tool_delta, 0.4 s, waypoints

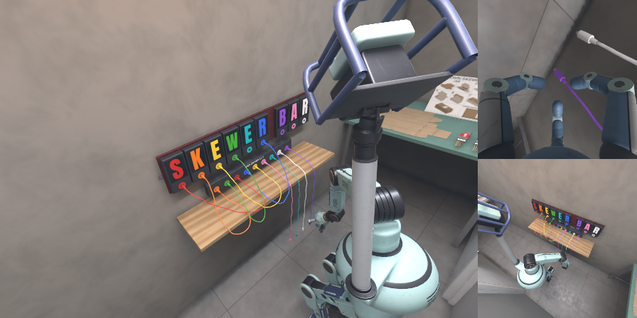R 400 1316 1056, -37 81 45, -51 -59 63, 43, tips 0 -28 133, 26 15 133, -26 15 133. Base. Camera 1661, -6 56 83, 99 10 0

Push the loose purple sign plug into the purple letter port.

R504510533500500500483t500505498i488493496m512492496 B500500500
